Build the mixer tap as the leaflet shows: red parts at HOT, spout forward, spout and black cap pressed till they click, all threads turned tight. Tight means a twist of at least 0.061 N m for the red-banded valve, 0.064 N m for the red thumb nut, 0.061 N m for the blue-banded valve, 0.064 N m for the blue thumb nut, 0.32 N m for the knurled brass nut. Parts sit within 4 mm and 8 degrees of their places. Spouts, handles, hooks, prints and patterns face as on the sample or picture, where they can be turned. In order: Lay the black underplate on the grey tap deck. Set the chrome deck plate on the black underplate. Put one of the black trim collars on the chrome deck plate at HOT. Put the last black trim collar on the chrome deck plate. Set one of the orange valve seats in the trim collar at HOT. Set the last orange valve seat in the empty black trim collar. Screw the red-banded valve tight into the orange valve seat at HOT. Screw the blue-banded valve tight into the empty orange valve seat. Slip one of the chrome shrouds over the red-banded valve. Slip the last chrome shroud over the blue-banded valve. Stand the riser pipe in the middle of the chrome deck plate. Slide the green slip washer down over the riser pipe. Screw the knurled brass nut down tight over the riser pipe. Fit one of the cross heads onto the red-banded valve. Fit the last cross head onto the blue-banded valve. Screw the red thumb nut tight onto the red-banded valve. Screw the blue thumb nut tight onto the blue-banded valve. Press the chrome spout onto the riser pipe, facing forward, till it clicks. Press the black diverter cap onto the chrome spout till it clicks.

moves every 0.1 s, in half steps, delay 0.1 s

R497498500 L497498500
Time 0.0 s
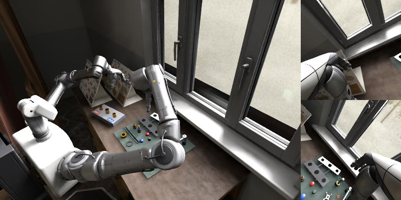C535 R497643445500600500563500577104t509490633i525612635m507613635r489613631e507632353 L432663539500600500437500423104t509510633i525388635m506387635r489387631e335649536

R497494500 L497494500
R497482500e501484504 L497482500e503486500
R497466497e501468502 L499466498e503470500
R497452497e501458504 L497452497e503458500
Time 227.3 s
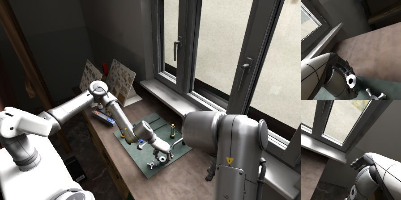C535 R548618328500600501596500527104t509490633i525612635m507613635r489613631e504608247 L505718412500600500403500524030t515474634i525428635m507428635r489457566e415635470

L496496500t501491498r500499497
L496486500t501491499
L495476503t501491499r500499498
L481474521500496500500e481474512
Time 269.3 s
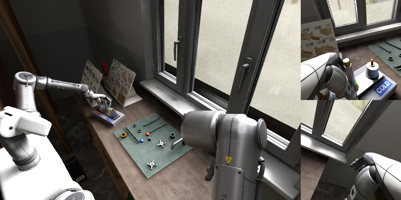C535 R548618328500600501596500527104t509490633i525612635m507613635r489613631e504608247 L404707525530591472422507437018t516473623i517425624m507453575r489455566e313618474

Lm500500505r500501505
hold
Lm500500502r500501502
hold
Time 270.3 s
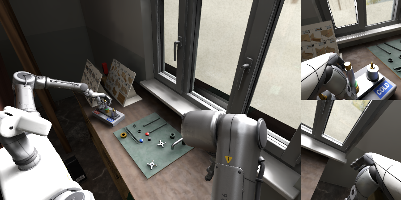C535 R548618328500600501596500527104t509490633i525612635m507613635r489613631e504608247 L404702525530591472422507437019t516474623i517424623m507453580r489457571e311616472

L499444498e493482490
L499444498
L500442500501502502500
L496444502504502504500
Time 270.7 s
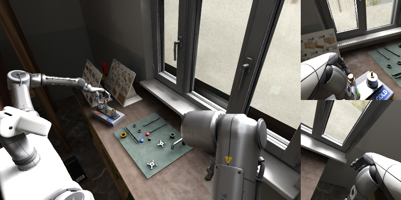C535 R548618328500600501596500527104t509490633i525612635m507613635r489613631e504608247 L404690525530591473422507437019t516474623i517424623m507453580r489457571e308612469

L494450505510500511500
L491458509515500517500
L492468511518500518500
L493478508515500517500
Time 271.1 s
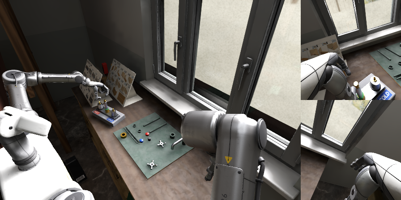C535 R547618328500600501596500527104t509490633i525612635m507613635r489613631e504608247 L402680527521596480421505438019t516474623i517424623m507453580r489457571e306611467

L496488504509500509500
hold
hold
hold
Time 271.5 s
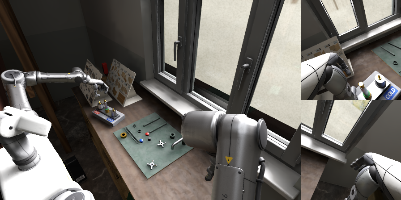C535 R548618328500600501596500527104t509490633i525612635m507613635r489613631e504608247 L401678529516598486421504438019t516474623i517424623m507453580r489457571e305611467

Lt500501500i500499502m500500501
Lt498506506i500491508m499499512
Lt496519511i502477512m499491533
Lt494530510i507470509m499461550
Lt495527504i505476503m501436540
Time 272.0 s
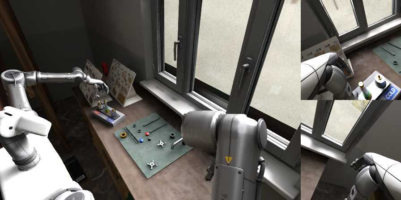C535 R548618328500600501596500527104t509490633i525612635m507613635r489613631e504608247 L401678529516598486421504438055t511493634i520400636m506443616r489457571e305611467

Li504491500
Lt499507498i503496499m501470502
hold
hold
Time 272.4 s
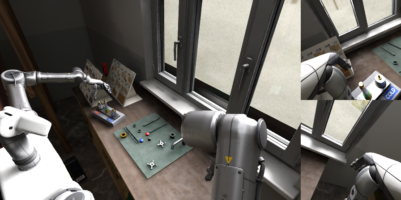C535 R548618328500600501596500527104t509490633i525612635m507613635r489613631e504608247 L401678529516598486421504438104t509509633i525388635m507388635r489457571e305611467

L511506481501510502500t501495500i500503500m500505500
L524516463502520504500t501491501i500507500m500509500
L536524451504526503500t502489501i500509500m500511500
L543528443504530503500t502489500i500507499m500511500
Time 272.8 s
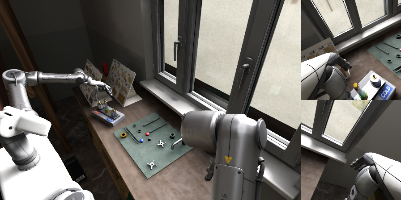C535 R548618328500600501596500527104t509490633i525612635m507613635r489613631e504608247 L406682522512598486414503449089t510501634i525396636m507396635r489457571e308611469

L544528440506534504500t502489500i500507499m500511500
L544528440506534504500t502489500i500508500m500511500e536492518
L544528440504534503500t502489500i500510500m500511500
L544526440505534502500t501496500i500511500m500505500
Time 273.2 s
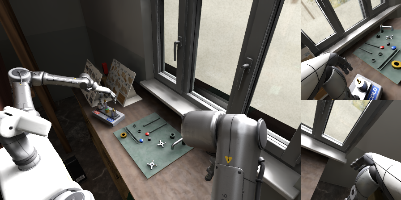C535 R548618328500600501596500527104t509490633i525612635m507613635r489613631e504608247 L417689508505599488403502476060t513486634i525408635m507412635r489457571e315610472

L542530441505532502500t501497500i500505500m500505500
L542528441505532502500t500498500i500505500
L541528439504534500500i500501500m500501500
L542528441504534500500t500493500i500504500m500503500r500499497e551500522
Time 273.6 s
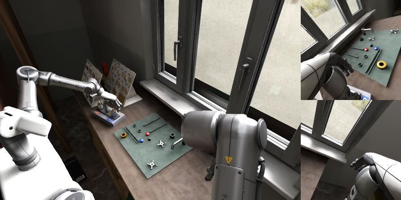C535 R548618328500600501596500527104t509490633i525612635m507613635r489613631e504608247 L426696495501600491400501501053t513484634i525414635m507414635r489457571e323610477

L542530441504532500500t500501500i501500500m500500501r500500501e555500522
L544528440506532499500t500497500i500503500m500502500r501500500e555504520
L541528439506534499500t500502500i501500500m500499500r500500502e555510520
L541528439506534499500i500501500e556512519
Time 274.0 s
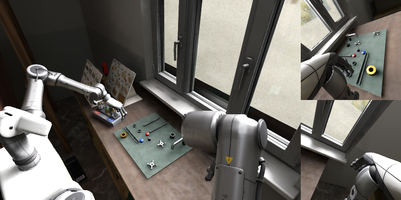C535 R548618328500600501596500527104t509490633i525612635m507613635r489613631e504608247 L436702483499600496404500526050t513482634i526416635m507415635r489457571e334611481

L542530441506532499500i500499500e558514518
L539530445505530497500e559516515
L527530460504522498500e547516513
L513530478502514499500e531516509
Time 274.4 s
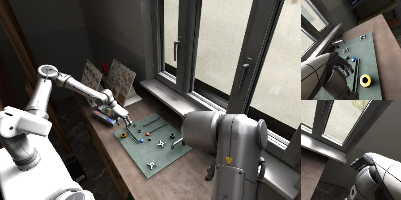C535 R548618328500600501596500527104t509490633i525612635m507613635r489613631e504608247 L443709473499600500410499544052t513483634i526415635m507415635r489456572e346614484

L504518491
L498506496
hold
hold
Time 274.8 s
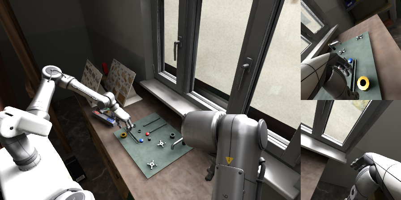C535 R548618328500600501596500527104t509490633i525612635m507613635r489613631e504608247 L444711472500600500411500546052t513483634i526415635m507415635r489456572e348615485

L492510488
L485524479
L487530478
L490530485
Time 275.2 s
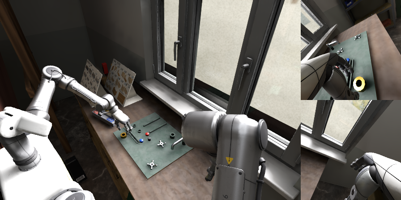C535 R548618328500600501596500527104t509490633i525612635m507613635r489613631e504608247 L442716468500600500411500546052t513483634i526415635m507415635r489456572e349616485

L494530492
L496526497
L497516499
hold
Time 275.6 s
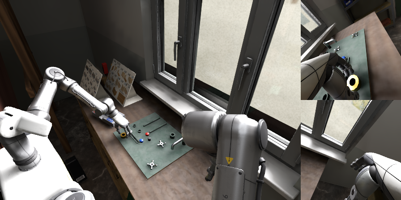C535 R548618328500600501596500527104t509490633i525612635m507613635r489613631e504608247 L442721468500600500411500546052t513483634i526415635m507415635r489456572e350618486

hold
hold
Lt500497500i500503500m500503500
Lt501495500i500505500m500505500
Li500505500m500505500
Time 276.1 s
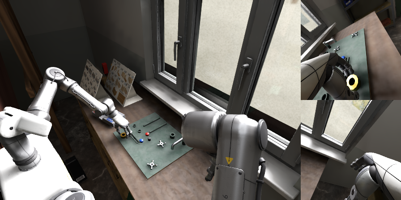C535 R548618328500600501596500527104t509490633i525612635m507613635r489613631e504608247 L442721468500600500411500546047t513481634i526418635m507417635r489456572e350618486

Lt501496500i500505500m500505500
Lt500497500i500505500m500505500
Lt500497500i500505500m500505500
Lt500497500i500505500m500505500
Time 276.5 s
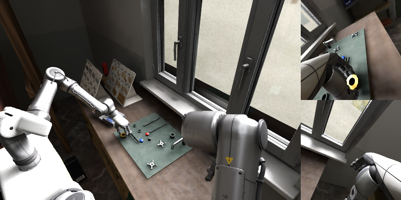C535 R548618328500600501596500527104t509490633i525612635m507613635r489613631e504608247 L442721468500600500411500546037t514477634i526424636m507423636r489456572e350618486

Lt500501500i500502500m500499500
Lt500495499i500502499m500502499r500500499
Lt501489498i499504499m500504498r500500497
Lt501487498m500506498
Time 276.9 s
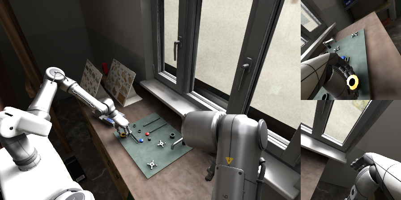C535 R548618328500600501596500527104t509490633i525612635m507613635r489613631e504608247 L442721468500600500411500546035t514476634i526425635m507424635r489456570e350618486

Lt501491499m500505499r500500497
Lt500491499i499505499r500500497
Lt500491498r500500497
Lt500490498r500500497
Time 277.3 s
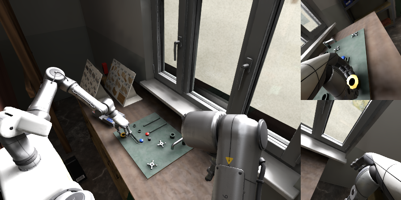C535 R548618328500600501596500527104t509490633i525612635m507613635r489613631e504608247 L442721468500600500411500546035t514476634i525425635m507424635r489456566e350618486

Lt500490498m500505498r500499497
Lt500489498m500506498r500499497
L497492499t500489498i500506499r500499497
L497482499t500489498r500499497e501488497
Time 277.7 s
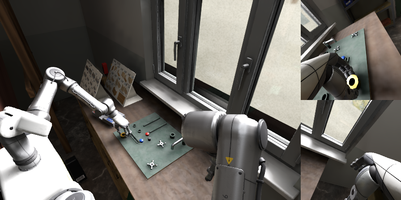C535 R548618328500600501596500527104t509490633i525612635m507613635r489613631e504608247 L441720468500600500411500546035t514476634i526425635m507424635r489455562e350618486

L490470507500494500500t500488498
L477464521500482500500t500488498r500499499
L463460534500472500500t500487497m500506498r500499499
L456456542499466498500t501486497i499507498m500507498
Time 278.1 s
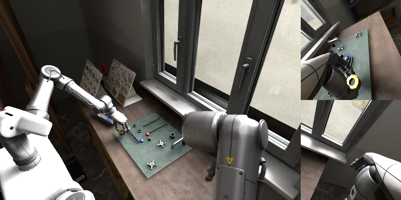C535 R548618328500600501596500527104t509490633i525612635m507613635r489613631e504608246 L437713472500600500406500535035t514476634i526425635m507424635r489454560e342613483

L453456546500464500500t501486497
L453456546500464500500t500487497
L455458545500464500500t501486497
L456458546500464500500t501486497
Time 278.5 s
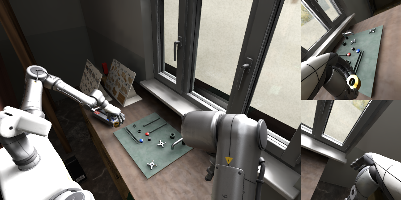C535 R548618328500600501596500527104t509490633i525612635m507613635r489613631e504608247 L426703484500600499400500505034t514476634i526426635m507424635r489454560e325612478

L455458545500466500500t501486497
L453456546501466502500t501486497
L456456546503464501500t501486497
L462456548502464499500t501486497
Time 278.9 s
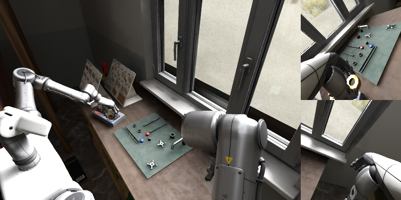C535 R548618328500600501596500527104t509490633i525612635m507613635r489613631e504608247 L417694494500600500403500478034t514476634i526426635m507424635r489454560e313612472

L465458551500464500500t501486497
L467456555501464502500t501486497
L472456556501466502500t501486497
L475456557500466500500t501486497
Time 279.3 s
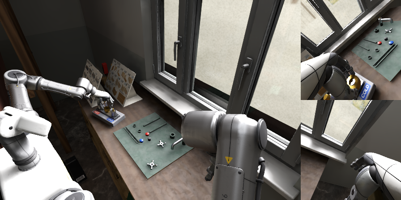C535 R548618328500600501596500527104t509490633i525612635m507613635r489613631e504608247 L410685507500600499412500452034t514476634i526426635m507424635r489454560e307611468

L478456558500464500500t501486497
L478456560501464502500t501486497
L480462559503466501500t501486497e510488502
L481474556502466499500t501486497
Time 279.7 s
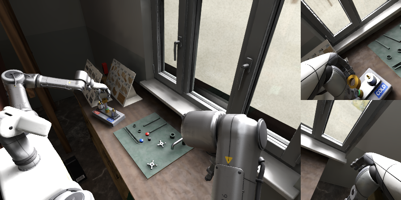C535 R548618328500600501596500527104t509490633i525612635m507613635r489613631e504608247 L406677518500600499426500433034t514476634i526426635m507424635r489454560e306610467

L485494546500472500500t501486497
L487522524501484502500t501486497
L493528508t501486497
L498514501t501486497
